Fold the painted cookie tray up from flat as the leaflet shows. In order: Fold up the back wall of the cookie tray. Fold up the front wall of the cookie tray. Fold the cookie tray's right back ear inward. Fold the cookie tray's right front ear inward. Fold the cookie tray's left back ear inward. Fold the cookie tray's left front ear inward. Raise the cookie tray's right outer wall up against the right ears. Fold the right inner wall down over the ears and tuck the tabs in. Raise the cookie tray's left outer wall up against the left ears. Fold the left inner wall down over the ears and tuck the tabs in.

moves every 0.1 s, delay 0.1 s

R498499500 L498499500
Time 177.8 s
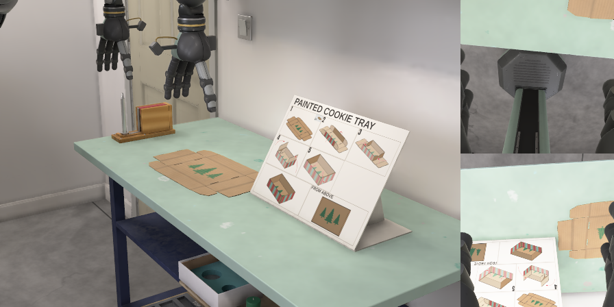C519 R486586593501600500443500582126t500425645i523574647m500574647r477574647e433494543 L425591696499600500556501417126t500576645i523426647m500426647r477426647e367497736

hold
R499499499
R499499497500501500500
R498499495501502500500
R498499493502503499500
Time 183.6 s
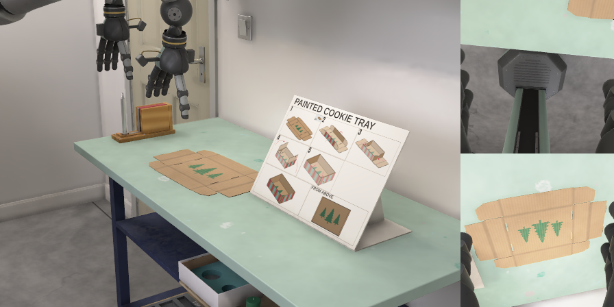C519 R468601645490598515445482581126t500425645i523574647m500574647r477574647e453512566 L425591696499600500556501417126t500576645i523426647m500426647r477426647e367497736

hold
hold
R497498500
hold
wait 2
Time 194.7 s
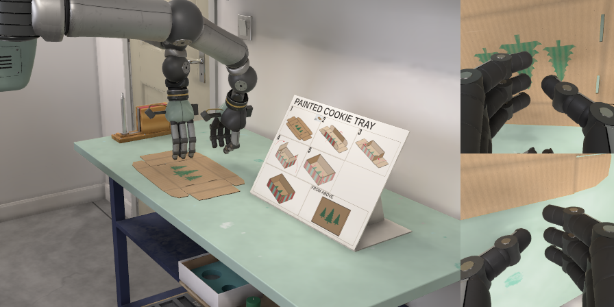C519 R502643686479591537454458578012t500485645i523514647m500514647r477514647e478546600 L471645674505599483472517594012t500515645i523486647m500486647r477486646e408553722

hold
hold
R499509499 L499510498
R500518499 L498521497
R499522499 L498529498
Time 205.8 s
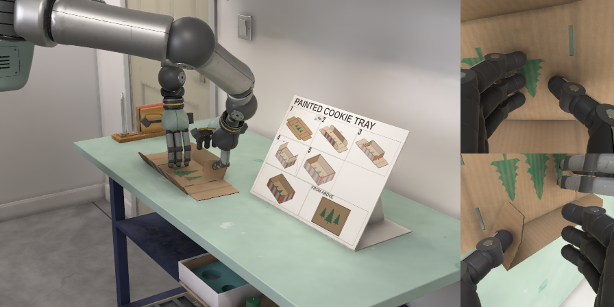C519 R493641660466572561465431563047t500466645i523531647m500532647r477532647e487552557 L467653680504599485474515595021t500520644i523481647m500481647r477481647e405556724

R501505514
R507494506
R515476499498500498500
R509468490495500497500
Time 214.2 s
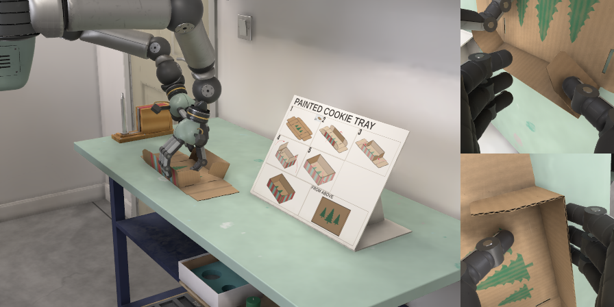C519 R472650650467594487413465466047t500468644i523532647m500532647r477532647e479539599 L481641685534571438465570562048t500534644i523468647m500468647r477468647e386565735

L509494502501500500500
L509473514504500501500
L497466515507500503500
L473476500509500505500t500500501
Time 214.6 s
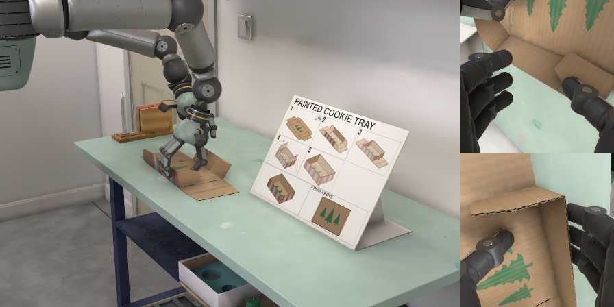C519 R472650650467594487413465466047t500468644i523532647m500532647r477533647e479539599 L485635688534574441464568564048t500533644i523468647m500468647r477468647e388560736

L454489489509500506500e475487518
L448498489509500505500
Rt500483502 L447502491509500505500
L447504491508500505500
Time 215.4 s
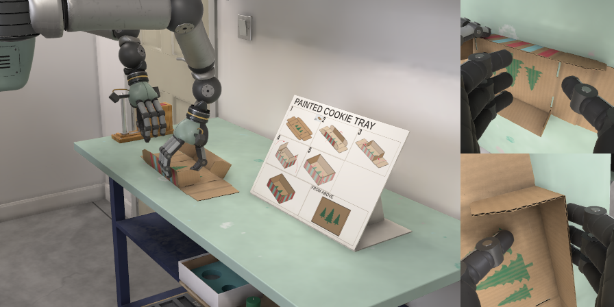C519 R472650650467594487413465466047t500467644i523532647m500532647r477533647e479539599 L444636680522589460457546578048t500534645i523468647m500468647r477468647e365558746

Rt500483501 L500522500
L510516506
L515507508499503499500e511499497
L514501508496508498500
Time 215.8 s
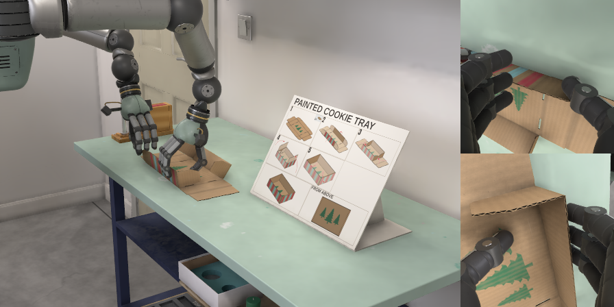C519 R472650650467594487413465466047t500467644i523532647m500532647r477533647e479539599 L444644681522589460457546578048t500534645i523468647m500468647r477468647e367560745

L515497507493512497500
L516497505492514497500
Rt500484502r500499499 L516498501493514497500
L516500497493514497500
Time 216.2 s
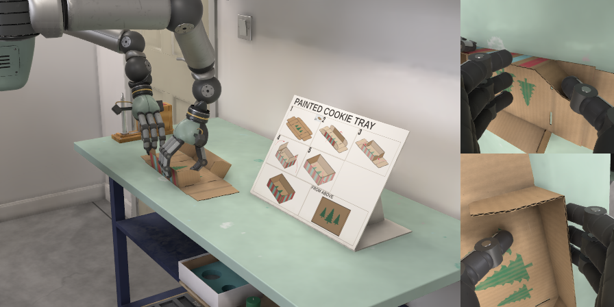C519 R472650650467594487413465466048t500467644i523532647m500532647r477532647e479539599 L450643683517583447473555579048t500533645i523468647m500468647r477468647e373560743

L515501493493514498500
L512501490492515499500
L510502487492515499500
L507502484493514500500t500500499
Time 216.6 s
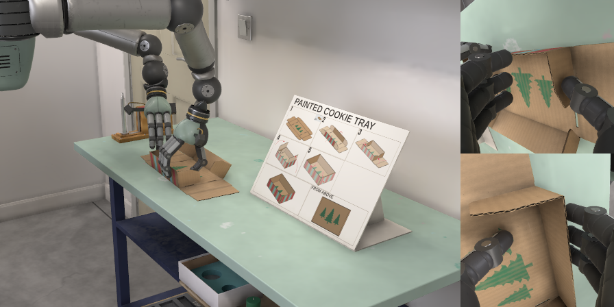C519 R472650650467594487413465466048t500467644i523532647m500532647r477532646e479539599 L456643680506576435492565575048t500533645i523468647m500468647r477468647e385561738

L503502482495514500500
Rr500500501 L499502480497515500500
Rt500485503 L496502482498515500500
L495501486499513500500
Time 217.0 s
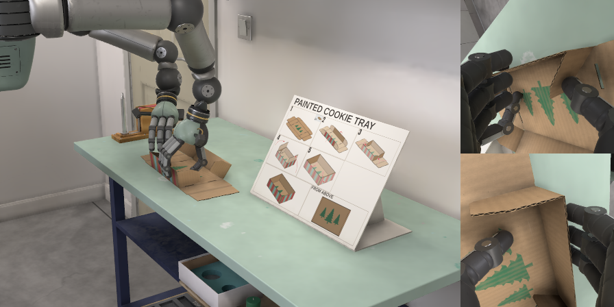C519 R472650650467594487413465466048t500467644i523532647m500532647r477533647e479539599 L457644672492571430509570570048t500534644i523468647m500468647r477468647e396560730

Rr500498500 L496490496502511500500
L499471509504510499500
Rt500484502r500497499 L502464516507511498500t500504501i500496500m500496500r500496500
L504474514510512497500e517465492
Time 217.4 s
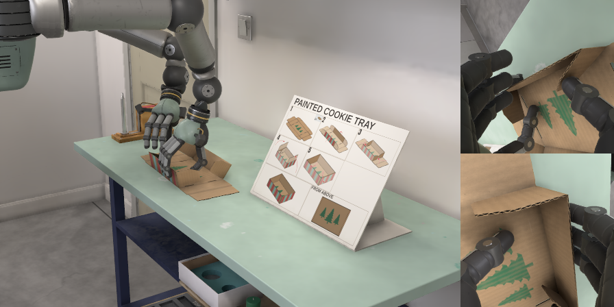C519 R472650650467594487413465466047t500468645i523532647m500532647r477534647e479539599 L456636673481574435521568570048t500534644i523468647m500468647r477468647e402550729

Rr500497499 L506486510511512497500r500497500e519466486
L507493509511512496500t500505500i500495500m500495500r500495500e520469485
Rr500497500 L506496509511513495500t500502500i500498500m500498500r500498500e517475485
L505497510510513494500t500505500i500495500m500495500r500495500e511482487
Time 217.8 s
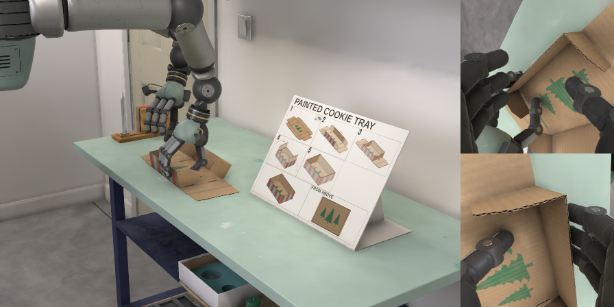C519 R472650650467594488413465466047t500468645i523532647m500532647r477533647e479539599 L458631678475584452538554575057t500538645i523463647m500463647r477463647e409537723

L505498510510512494500t500502500i500498500m500498500r500498500e510486490
L505499509510512493500t500505500i500495500m500495500r500495500e507486491
Rr500497499 L506499506510512493500t500502500i500498500m500498500r500498500
L507499503510512492500t500505500i500495500m500495500r500495500
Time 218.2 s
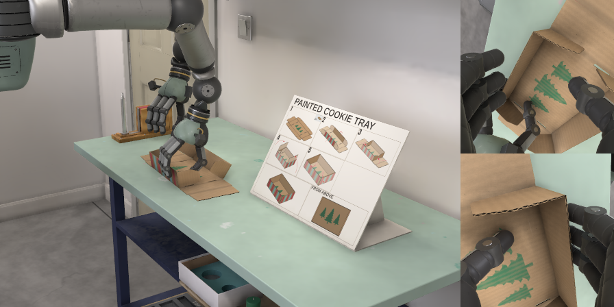C519 R472650650467594488413465466047t500468645i523532647m500532647r477533647e479539599 L460631683476592469557539573064t500541645i523460647m500460647r477460647e412531720

L509499498509513491500t500503500i500498500m500498500r500498500
L510500493509513491500t500506500i500495500m500495500r500495500
L511500491509512491500t500503500i500498500m500498500r500498500
L511501491508512490500t500505500i500495500m500495500r500495500
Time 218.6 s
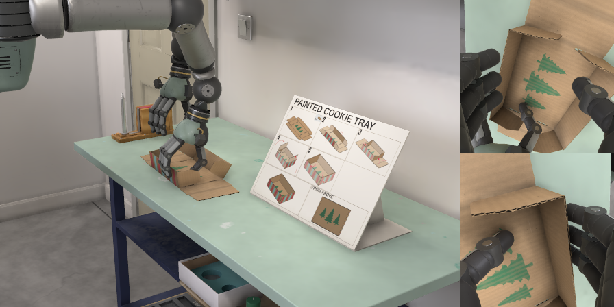C519 R472650650467594488413465466047t500468645i523532647m500532647r477532646e479539599 L465631682484598487574521564072t500546645i523456647m500456647r477456647e414527716

L511501493507513489500t500503500i500498500m500498500r500497500
L511502494507513489500t500505500i500495500m500495500r500494500
L508502495505509492500t500508500i500492500m500492500r500493500
L503501497502504496500t500510500i500489500m500489500r500490500
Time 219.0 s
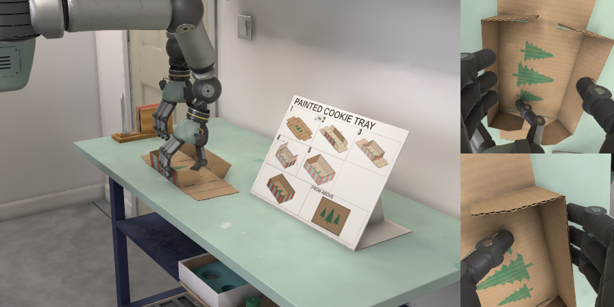C519 R472650650467594488413465466047t500467645i523532647m500532647r477532646e479539599 L470631679498600499586502550080t500550645i523452647m500452647r477451647e416525714

Rt500485501 Lt500512500i500488500m500488500r500489500
Lt500512499i500489499m500489499r500488499
Lt500511499i500491499m500491499r500490499
hold
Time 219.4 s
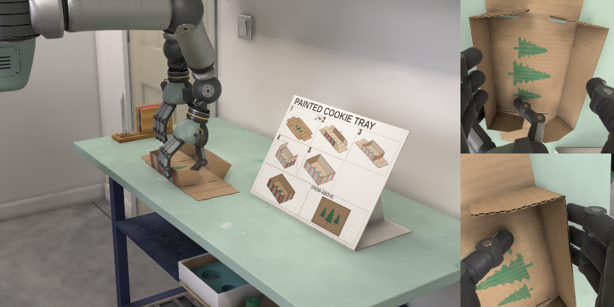C519 R472650650467594488413465466047t500467644i523532647m500532647r477532646e479539599 L470632679500600500587500549106t500562645i523438647m500438647r477438647e416524714

Rr500498500 Lr500497500
Rt500485502 L500501500t500502500
hold
hold
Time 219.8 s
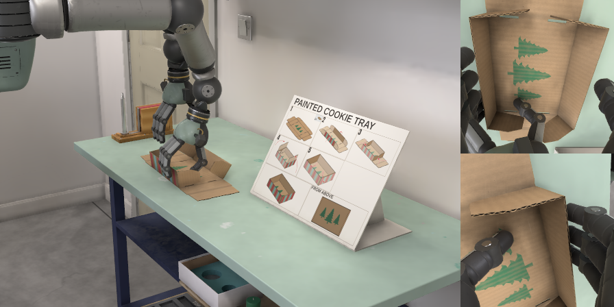C519 R472651650467594488413465466047t500467644i523532647m500532647r477532647e479539599 L470632679500600500587500549115t500567645i523435646m500435646r477434646e416525714

Rr500499500 L500500500
hold
Lt500501500i500499500m500499500
Lt500506499i500493499m500493499r500494499
Lt500518493i500481494m500481494r500482494
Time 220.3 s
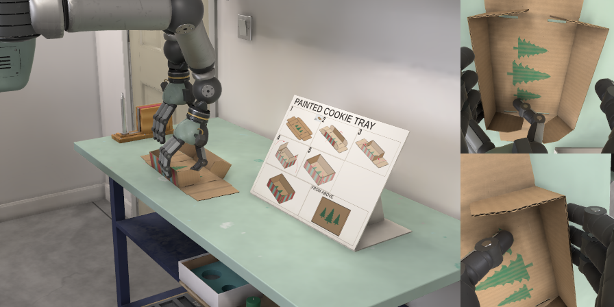C519 R472651650467594488413465466047t500467644i523532647m500532647r477532647e479539599 L470632679500600500587500549116t500568645i523434646m500434646r477434646e416525714

Rt500485503 Lt500527486i500471487m500473488r500472488
Lt500527483i500472484m500472484r500471484
Lt500521485i500480487m500479487r500480487
hold
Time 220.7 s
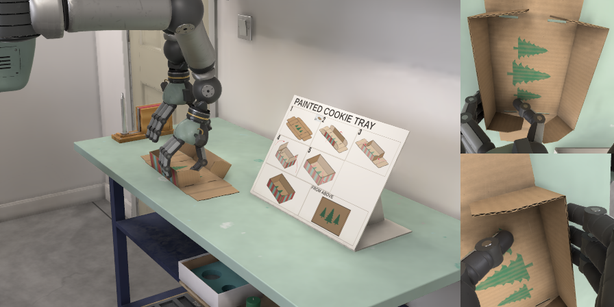C519 R472650650467594488413465466047t500467644i523532647m500532647r477533647e479539599 L470632679500600500587500549126t500592633i523405634m500406634r477405634e416525714

hold
Rt500485502
L500502500r500499499
L500514501t500501499
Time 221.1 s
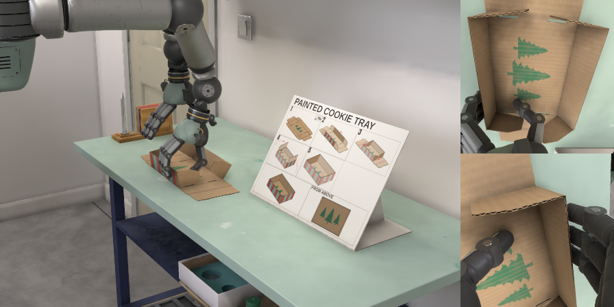C519 R472650650467594488413465466047t500467644i523532647m500532647r477533647e479539599 L470632679500600500587500549126t500601626i523398629m500397629r477398629e416525714

Rr500498499 L501527502
L501533502
L500533501
L499533500
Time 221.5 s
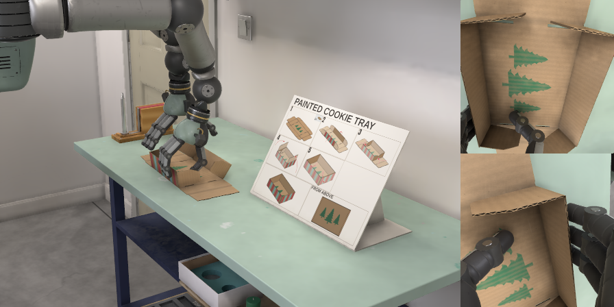C519 R472650650467594488413465466047t500468644i523532647m500532647r477533646e479539599 L471643680500600500587500549126t500602625i523398629m500397629r477398629e418534712

L498530499t500499501i500502501m500503501r500502501
L498517499i500501500m500501501r500501501
Lt500497503i500501501m500502501r500501501
Rr500499500 L499498500t500497503i500500501r500501501e503496498
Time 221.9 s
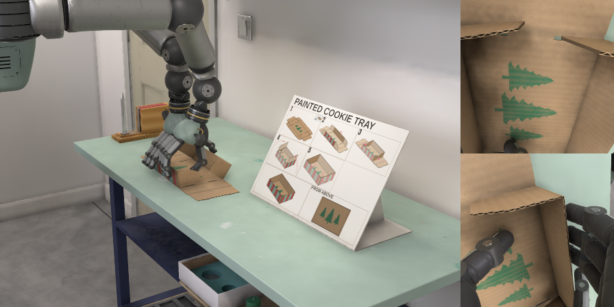C519 R472650650467594488413465466047t500468644i523532647m500532647r477532646e479539599 L470653679500600500587500549126t500602626i523400630m500398629r477399629e418539711

L499497500t500496503i500501501m500503502r500502502e502494498
L499496500r500502502e501497500
L499496500t500497503i500503502m500502502r500502502
L499496500t500497503m500502502r500503502
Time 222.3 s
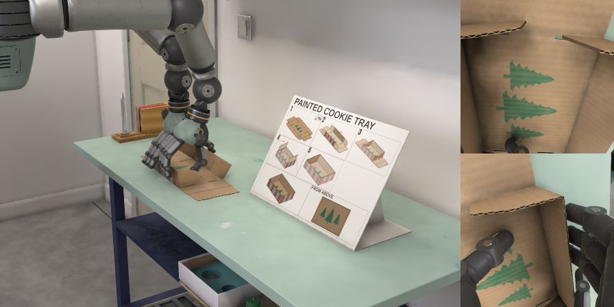C519 R472650650467594488413465466047t500468644i523532647m500532647r477532646e479539599 L470652679500600500587500549126t500598629i523401631m500400631r477400631e418537711

L499496499t500498502m500502501r500502501
Rr500499501 L499495499t500499501i500501500r500500499
L499495500t500497503i500505502m500505502r500503501
L499495500t500493506i500508505m500507504r500506503
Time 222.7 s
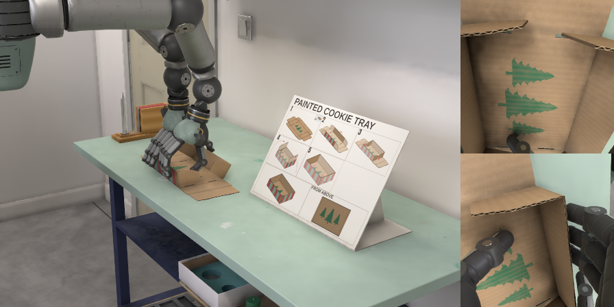C519 R472650650467594488413465466047t500468644i523532647m500532647r477533647e479539599 L470650679500600500587500549126t500596631i523403632m500403632r477403632e418536712

Rr500498500 L499496499t500490508i500510507m500510507r500510506
L498497499t500498501i500511507m500511507r500511507
L498497499t500501498i500508505m500507504r500511507
Rr500498499 L498498499i500507504m500507504r500505503
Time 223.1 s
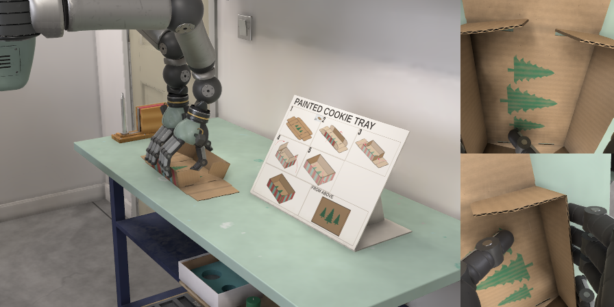C519 R472650650467594488413465466047t500468644i523532647m500532647r477533647e479539599 L469649679500600500587500549126t500592635i523413639m500413639r477413638e418535712

Rr500498499 L499498499i500505503m500505503r500504503
Rt500486501 L499498500t500502499i500505503r500498499
L499498500t500503498i500504503m500504503
L499498500i500501500
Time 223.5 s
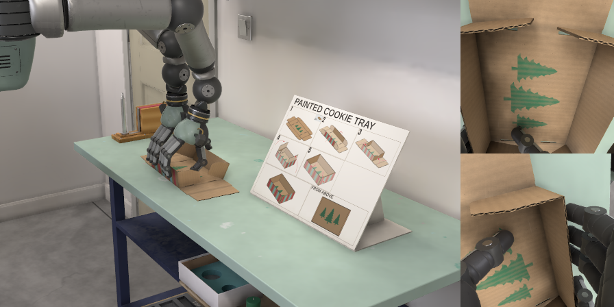C519 R472650650467594488413465466047t500468644i523532647m500532647r477532647e479539599 L469648679500600500587500549126t500594632i523419642m500419642r477416641e417534713

L498499499i500499499m500504503
Rt500485502 Li500501500m500501500r500501500
Lt500497502i500503501m500502500r500502501
Lt500495504i500504503m500502501r500503502
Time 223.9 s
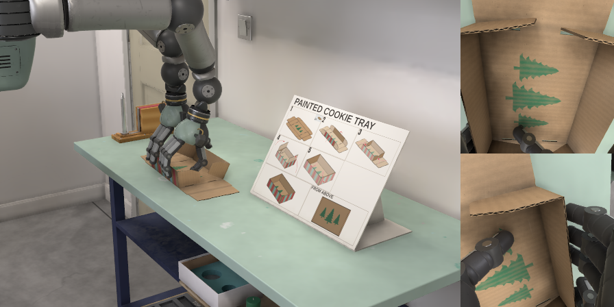C519 R472651650467594488413465466047t500468644i523532647m500532647r477532646e479539599 L468648678500600500587500549126t500595631i523420643m500421644r477415640e417534713

Lt500494504i500505502m500503501r500504502
L499499500t500494504i500504502
Rt500485503r500501500 Lt500498501i500501500m500501500r500501500
Rr500501500 Lt500497502i500501501m500502501r500501501
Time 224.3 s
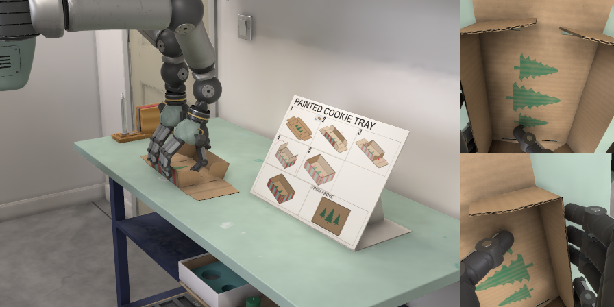C519 R472651650467594488413465466047t500468644i523532647m500532647r477532646e479539599 L468647678501600500587499549126t500592634i523424645m500423644r477419642e417534713

Li500501501r500501501
hold
Li500502501
R495499497t500481502i500503500m500503500r500503500
R492483495i500504500
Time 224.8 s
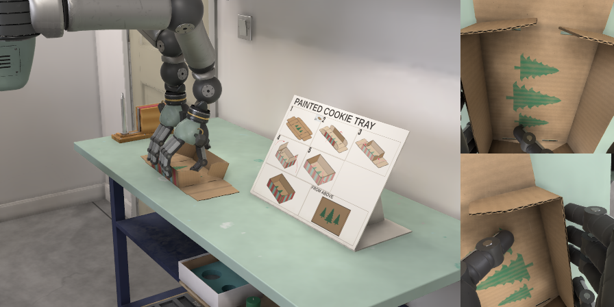C519 R471650650467593487413464466050t500465645i523533647m500533647r477533646e479539599 L468647678501600500587500549126t500592634i523424645m500424645r477420643e417534713

R495469494499503502500t500483500r500503500 L499500499
R503463495499509503500t500500499 L498500499
R510470495499514504500t500509499
R513482495499516505500t500511499m500501500 Lt500497502m500502501r500501501
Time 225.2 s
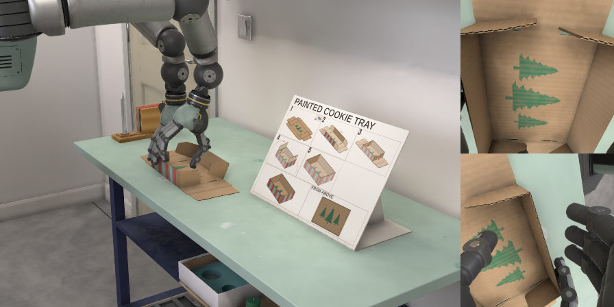C519 R472637648462592491411461477064t500454646i523536647m500535647r477535646e482532592 L468647678501600500587499549126t500592634i523424645m500424645r477420643e417534713

R515490495499517506500t500509499
R514495494499517506500
R513498493499517505500t500501500 Lm500502501
R512500492500517505500t500502500
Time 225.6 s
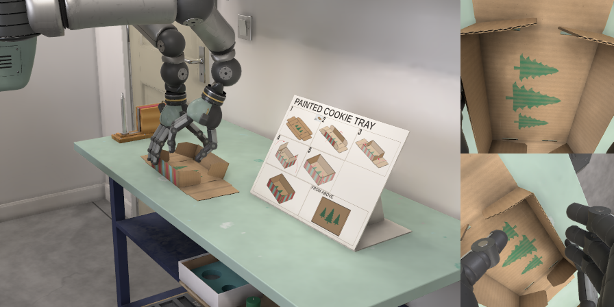C519 R479634646453588500412453501056t500462645i523536647m500536647r477535646e485534584 L468647678501600500587500549126t500592634i523424645m500424645r477421643e417534713

R511502491501518505500t500501500
R510504489501518505500
R510506488501517505500
R509506489501517504500
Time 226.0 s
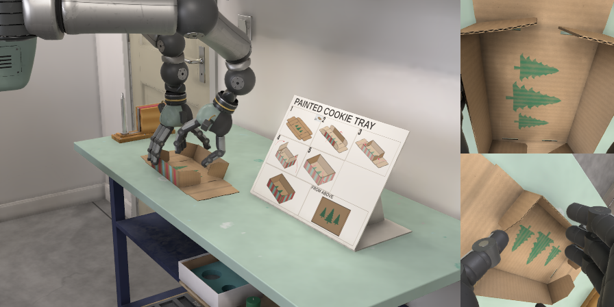C519 R484636642448584514419446523056t500462645i523536647m500536647r477535646e487540572 L468647678501600500587499549126t500592634i523424645m500425645r477421643e417534713

R509507488502518504500
R509507487503518504500
R510507487503517504500t500501500i500499500m500499500 Lm500502501
R509507488503517504500e498511471
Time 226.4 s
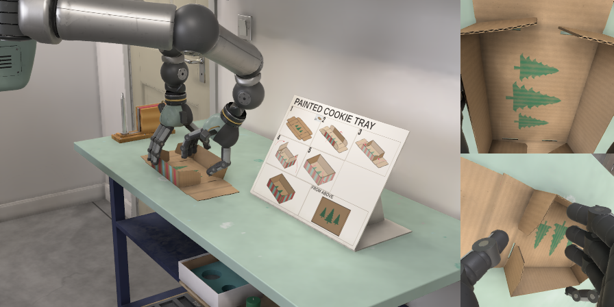C519 R489639637449580531431441541056t500462645i523536647m500536647r477535646e487546557 L468647678501600500587499549126t500592634i523424645m500425645r477421643e417534713

R509507487503517504500 Li500502501
R509506487503517504500
R510506486503518504500
R510507486504518503500 Li500502501m500503501r500501500
